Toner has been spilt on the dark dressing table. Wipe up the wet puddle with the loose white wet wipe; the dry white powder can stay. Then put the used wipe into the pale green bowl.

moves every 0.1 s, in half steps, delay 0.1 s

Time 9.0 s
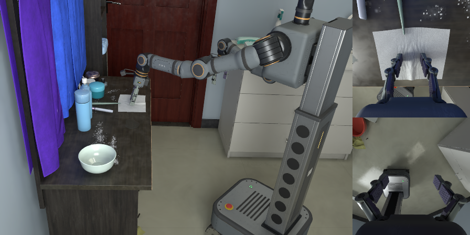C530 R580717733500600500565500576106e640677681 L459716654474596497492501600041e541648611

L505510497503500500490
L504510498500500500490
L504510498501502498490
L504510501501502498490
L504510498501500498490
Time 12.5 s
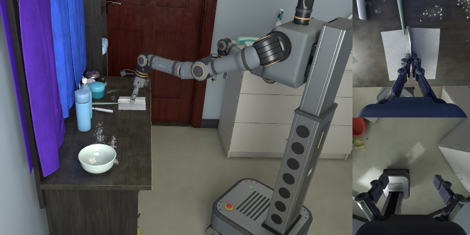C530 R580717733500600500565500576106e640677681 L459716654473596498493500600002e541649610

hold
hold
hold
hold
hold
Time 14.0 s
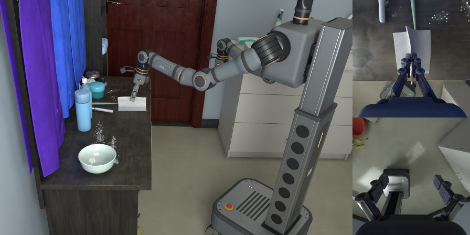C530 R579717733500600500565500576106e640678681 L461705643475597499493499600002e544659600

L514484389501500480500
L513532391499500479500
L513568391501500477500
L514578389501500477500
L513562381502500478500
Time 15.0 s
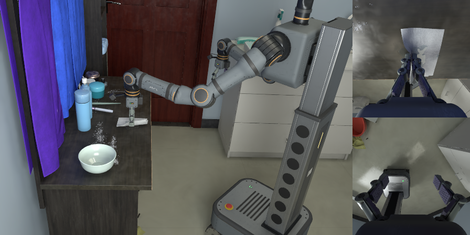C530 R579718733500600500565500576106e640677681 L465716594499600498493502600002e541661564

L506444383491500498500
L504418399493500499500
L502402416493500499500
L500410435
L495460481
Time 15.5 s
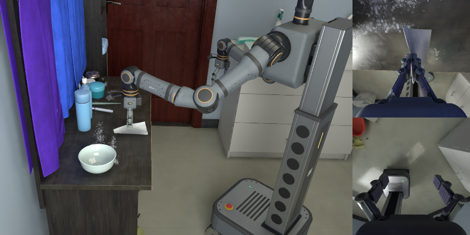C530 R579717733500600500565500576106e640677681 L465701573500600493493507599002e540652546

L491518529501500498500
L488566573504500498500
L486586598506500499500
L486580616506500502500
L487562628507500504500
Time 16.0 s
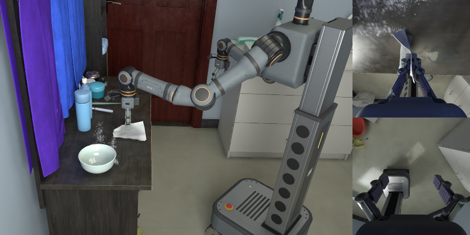C530 R579718733500600500565500576106e640677681 L462712585501600496492504600002e538657561

L490536640506500508500
L492514647505500512500
L495492650503500518500
L499474645502502523500
L505444629499502523500
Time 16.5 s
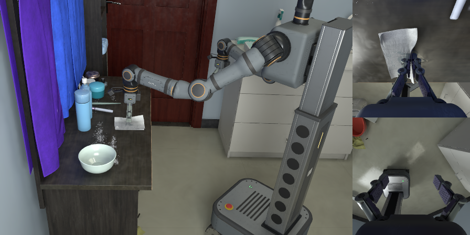C530 R579718733500600500565500576106e640677681 L460715614493600499492501600002e539659582

L512418611499500523500
L517400592500500518500
L518408572501500514500
L518456523500500503500
L522516471501500493500
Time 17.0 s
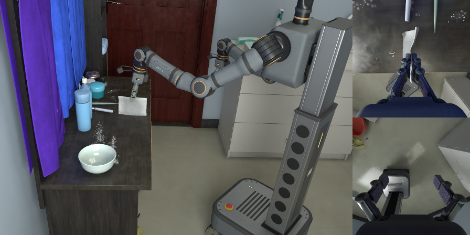C530 R579718733500600500565500576106e640677681 L463699633481598499493500600002e542661591

L523566425502500486500
L524588403501500483500
L524582387502500478500
L523564376501500477500
L518538366500500482500
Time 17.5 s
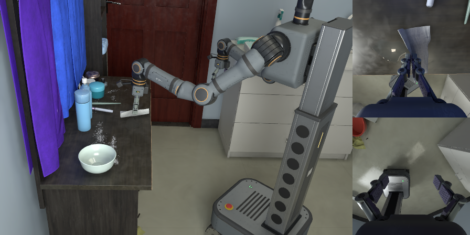C530 R579717733500600500565500576106e640677681 L467714614494600499493500600002e543664576

L516516359496500486500
L514494355494500492500
L514478355491500495500
L509448370491500498500
L505418387491500498500
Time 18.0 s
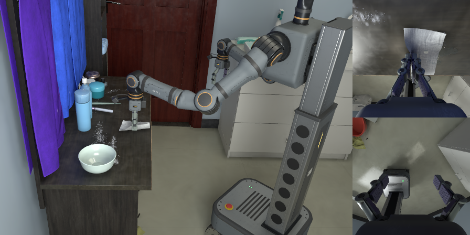C530 R579717733500600500565500576106e640677681 L469714585500600496493504600002e543660553

L502400408
L500402425494500498500
L500428450
hold
hold
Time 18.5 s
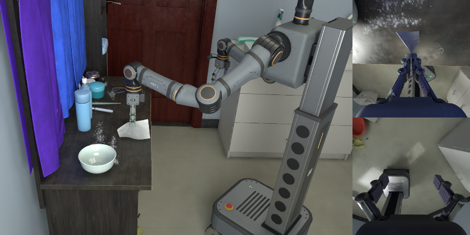C530 R579717733500600500565500576106e640677681 L468697570500600492493508599002e541648540

hold
hold
hold
hold
hold
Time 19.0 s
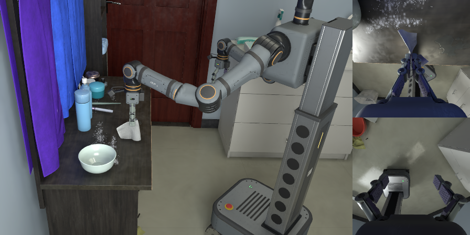C530 R579717733500600500565500576106e640677681 L468697570501600492493508599002e541648540

L504496501
hold
hold
hold
hold
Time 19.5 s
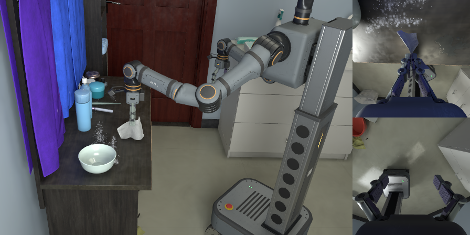C530 R579718733500600500565500576106e640677681 L468697570501600492493508599002e541648540

hold
hold
hold
hold
hold
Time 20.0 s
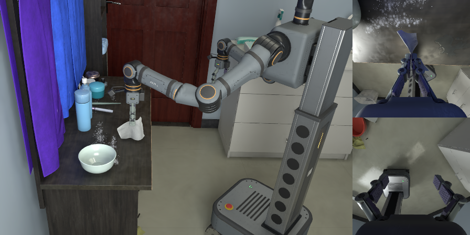C530 R579718733500600500565500576106e640677681 L468697570501600492493508599002e541648540

hold
hold
hold
L496524520502498501500
L487552544
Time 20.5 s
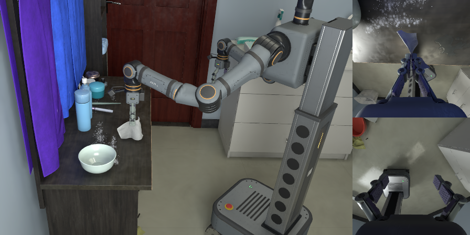C530 R579717733500600500565500576106e640677681 L468698571501600492493508599002e541648541

L479580569504500501500
L475590583504502501500
L478580599506502502500
L482560612507500504500
L486534626507500504500
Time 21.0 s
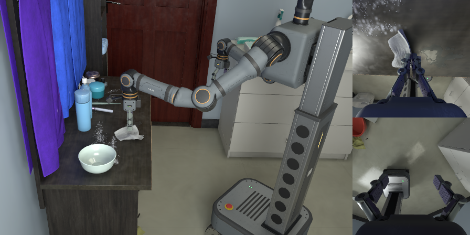C530 R579718733500600500565500576106e640677681 L463714588501600496492504600002e540659562

L488514633508500506500
L491502639505502512500
L494494638503500518500
L498484636499500523500
L501466631498500524500
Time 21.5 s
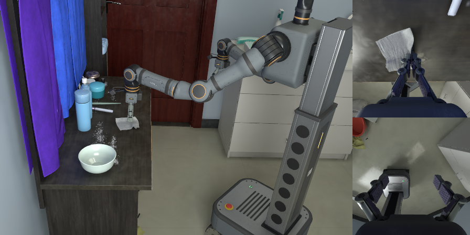C530 R579718733500600500565500576106e640677681 L461715618491600499492501600002e540660582

L506436612499500523500
L513410591500500518500
L516398571501500514500
L518406554499500510500
L520458514500500503500
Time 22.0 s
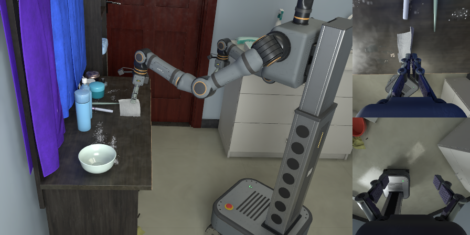C530 R579717733500600500565500576106e640677681 L463700635480598499492500600002e542661593

L520518473499500494500
L521568434500500487500
L522588411501500483500
L523586397503500481500
L524572387502500478500
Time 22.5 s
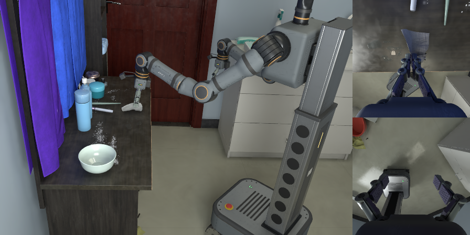C530 R579718733500600500565500576106e640677681 L468712621489599499493500600002e544665583

L520544376502500478500
L515520367501500480500
L513504360497500485500
L511496358494500492500
L513488360490500497500
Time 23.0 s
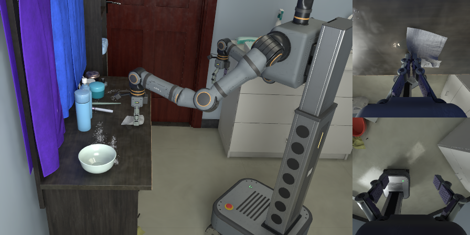C530 R579718733500600500565500576106e640677681 L470716596500600498493502600002e544663562

L510474366490500499500
L505442385491500498500
L500412403493500499500
L493394424494500498500
L493402442496500499500
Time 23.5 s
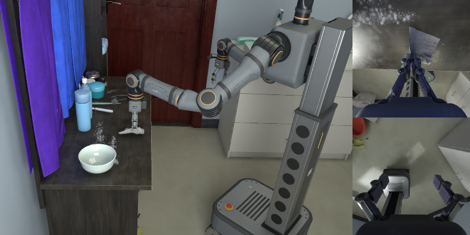C530 R579717733500600500565500576106e640677681 L470705573500600493493507599002e543652541

L490454484
L487514528500500500500
L485566565503500500500
L482588587506500499500
L482586602507500501500
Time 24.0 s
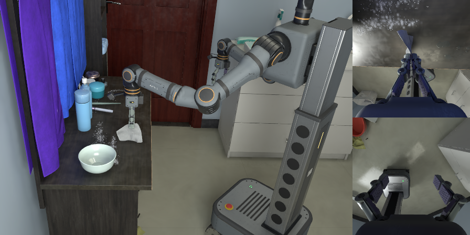C530 R579718733500600500565500576106e640677681 L466706577501600494493506600002e541655549

L482572615509500502500
L486544629507500504500
L488522639509500505500
L492504644505502512500
L495496644503502518500
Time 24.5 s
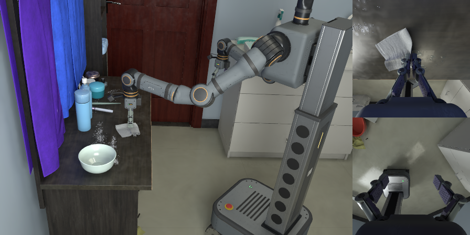C530 R579717733500600500565500576106e640677681 L463716603499600499492501600002e539660572

L496486642499500523500
L497472635498500524500
L498440618499500523500
L500412597499500520500
L501394577500500516500
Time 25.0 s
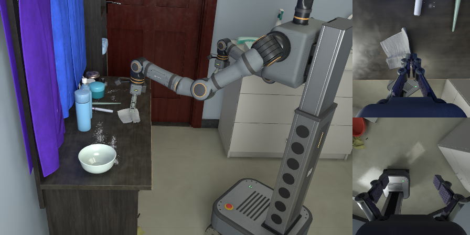C530 R579718733500600500565500576106e640677681 L462709629484599499493500600002e542661589

L503398559500500513500
L502428538
L502460520
hold
hold
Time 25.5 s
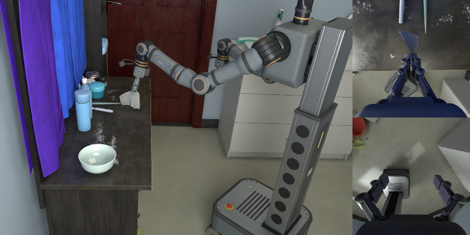C530 R579718733500600500565500576106e640677681 L462695637479598498492500600002e541659595

hold
hold
hold
hold
hold
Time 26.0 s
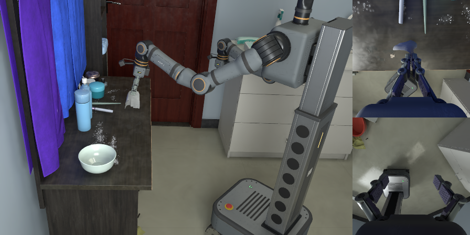C530 R579718733500600500565500576106e640677681 L462695637479598498493500600002e541659595

hold
hold
hold
hold
hold
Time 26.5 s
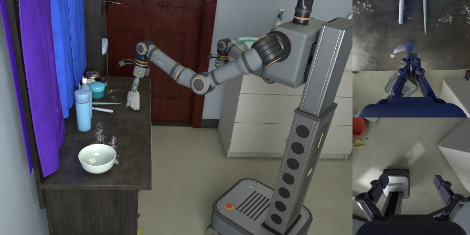C530 R579718733500600500565500576106e640677681 L462695637479598498493500600002e541659595

hold
hold
L510524475500500497500
L520552451501500493500
L529582425502500486500
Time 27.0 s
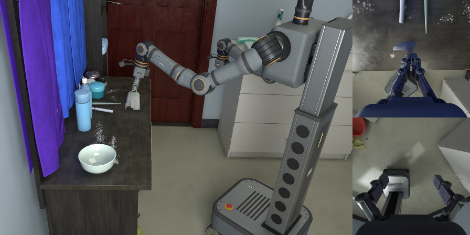C530 R579718733500600500565500576106e640677681 L463699634480598498493500600002e542661593

L532590412501500483500
L532586399501500480500
L530572389501500480500
L523546376502500478500
L518522366501500480500
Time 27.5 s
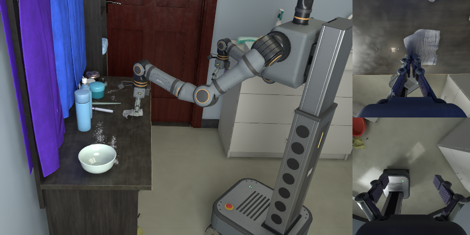C530 R579718733500600500565500576106e640677681 L469715614493600499493500600002e544665575

L513504360497500485500
L514496358494500492500
L513488360490500497500
L509472364490500497500
L501442383491500498500
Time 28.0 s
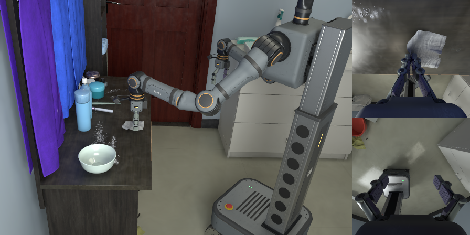C530 R579717733500600500565500576106e640677681 L470715585500600496493504600002e544660552

L493412403493500499500
L489396423494500501500
L486402442496500499500
L484454484
L480514527501500498500
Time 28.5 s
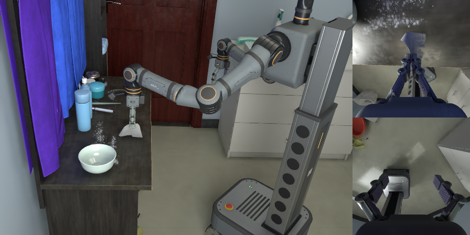C530 R579717733500600500565500576106e640677681 L467698569500600492493508599002e541648540

L479566566503500500500
L477588587504500501500
L478586604506500502500
L479572615507500504500
L483546629509500502500
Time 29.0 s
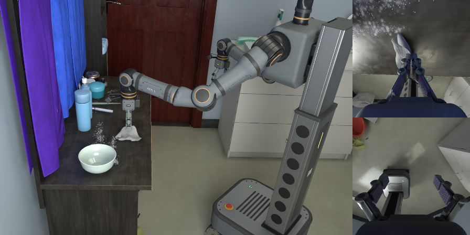C530 R579718733500600500565500576106e640677681 L462713585501600496492504600002e539658561

L487522640509500505500
L492504647507502511500
L495496647502502520500
L497486644499502523500
L498470636499500526500
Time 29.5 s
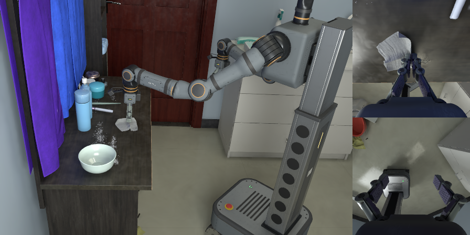C530 R579718733500600500565500576106e640677681 L460716614493600499493500600002e539659582

L504440618499500523500
L510412597499500520500
L514396577500500516500
L515404557499500510500
L517454514500500503500
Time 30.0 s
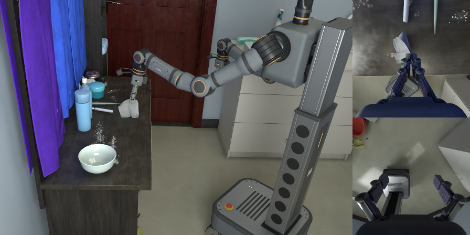C530 R579717733500600500565500576106e640677681 L462700634480598499493500600002e542660593

L519514471499500494500
L519568433500500487500
L519588412503500484500
L520586397503500481500
L521572387502500478500
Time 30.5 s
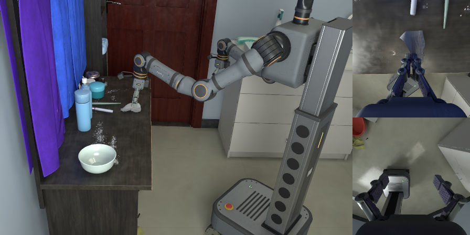C530 R579718733500600500565500576106e640677681 L465710623487599499493500600002e543664584

L517546376501500477500
L515522367499500479500
L512504361496500486500
L514496358494498492500
L514488358491500498500
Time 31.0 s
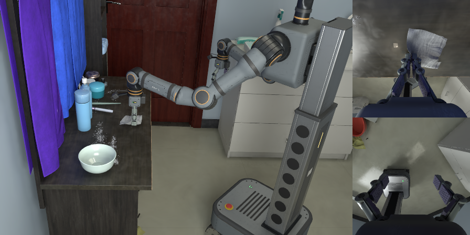C530 R579718733500600500565500576106e640677681 L467716596499600498493502600002e542662564

L513474365491500498500
L509442383491500498500
L505412403493500499500
L503394424493500499500
L503398440
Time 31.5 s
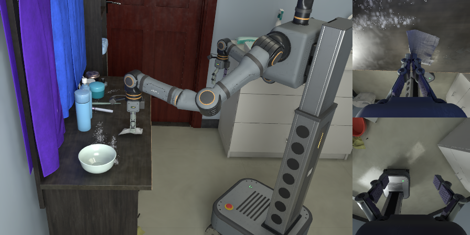C530 R579717733500600500565500576106e640677681 L468705573500600493493507599002e543652543

L504426461
hold
hold
hold
hold
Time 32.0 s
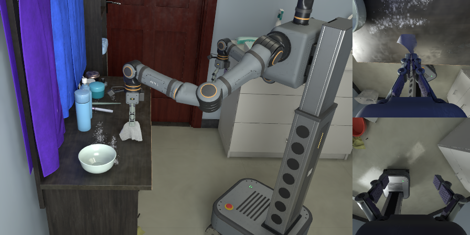C530 R579718733500600500565500576106e640677681 L468696568500600492493508599002e542646538

L503496500
hold
hold
hold
hold
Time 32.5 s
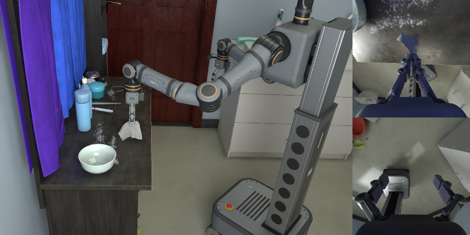C530 R579717733500600500565500576106e640677681 L468696568500600492493508599002e541646538

hold
hold
hold
hold
hold
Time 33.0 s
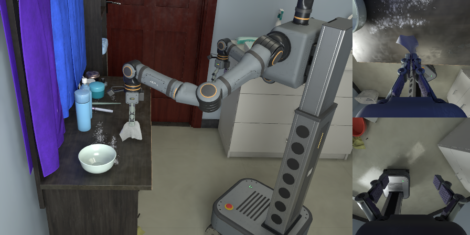C530 R579718733500600500565500576106e640677681 L468696568500600492493508599002e541646538

hold
hold
hold
hold
hold
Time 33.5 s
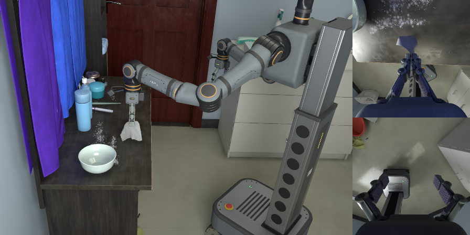C530 R579718733500600500565500576106e640677681 L468696568500600492493508599002e541646538

hold
hold
hold
hold
L507522529
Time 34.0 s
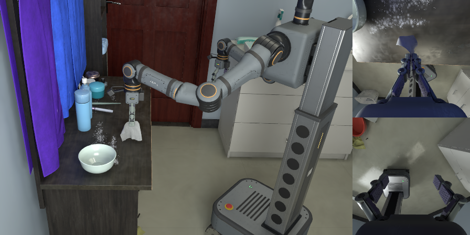C530 R579718733500600500565500576106e640677681 L468696568500600492493508599002e541646538

L511548559503500500500
L514574590506500499500
L514582605507500501500
L515582617509500502500
L513572622507500504500
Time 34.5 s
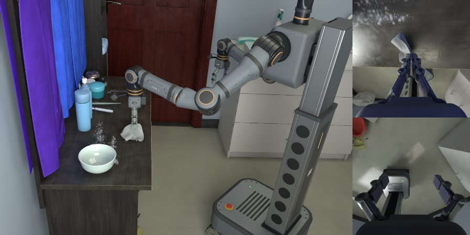C530 R579718733500600500565500576106e640677681 L470710584501600495493505600002e543658551

L506548633509500505500
L500524641506500508500
L495506647504500514500
L495496647501500521500
L495488647499500526500
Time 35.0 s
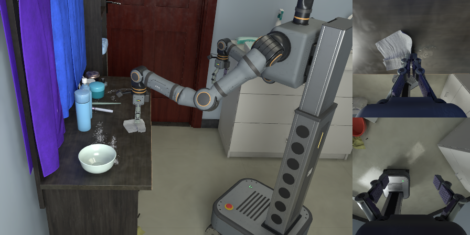C530 R579718733500600500565500576106e640677681 L470716616493600498492501600002e545666574

L493474643500500528500
L490444624499500526500
L487412603501500521500
L485392581500500516500
L485398558500502513500
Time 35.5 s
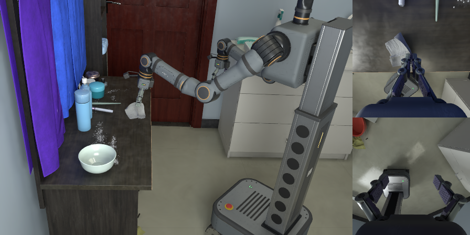C530 R579718733500600500565500576106e640677681 L468704638478598498492500600002e546665594

L488452514500500503500
L493514468501500496500
L495566431502500488500
L495588410502500486500
L496586395503500481500
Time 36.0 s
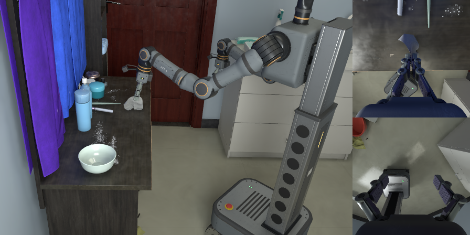C530 R579718733500600500565500576106e640677681 L466706633481598499493500600002e544664591

L499572385502500478500
L503546375502500476500
L508522366501500477500
L512504361500500482500
L514496358496500486500
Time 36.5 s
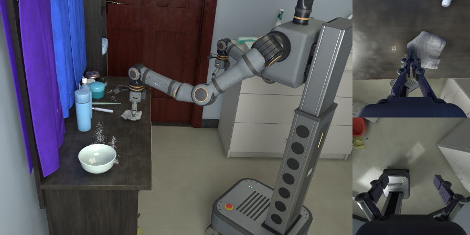C530 R579718733500600500565500576106e640677681 L465716607497600500493500600002e541663573

L513488360494500492500
L513474365491500495500
L511442384491500498500
L508412403493500499500
L506394424493500499500
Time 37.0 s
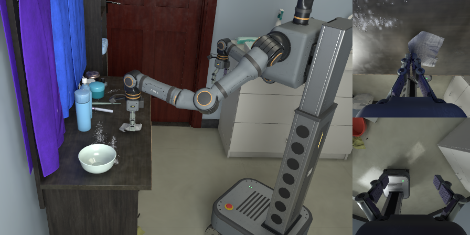C530 R579717733500600500565500576106e640677681 L467709581500600495493505600002e542657551

L506398440
L505428463
L504460480
hold
hold
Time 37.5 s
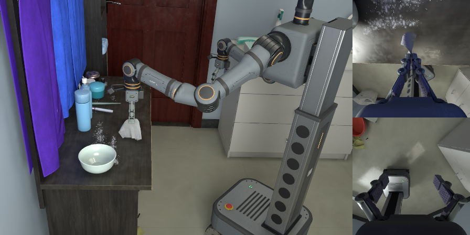C530 R579717733500600500565500576106e640677681 L467696573500600493493507599002e540649543

hold
hold
hold
hold
hold
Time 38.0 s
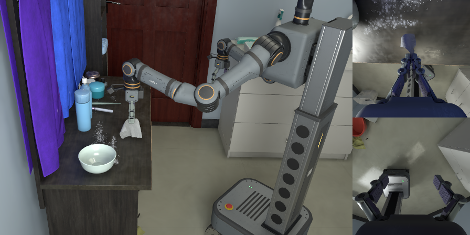C530 R579717733500600500565500576106e640677681 L467696573501600493493507599002e540649543

hold
hold
hold
L503496500
hold
